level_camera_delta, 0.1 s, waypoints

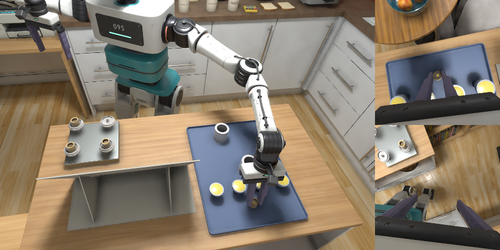R -529 604 916, 0 100 0, -93 0 35, 128. L 268 805 367, 3 97 -23, -99 0 -12, 28. Base. Camera 837, 3 75 66, 100 -5 0

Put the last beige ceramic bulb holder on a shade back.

R499500500 L498472501500500500491 B500500500
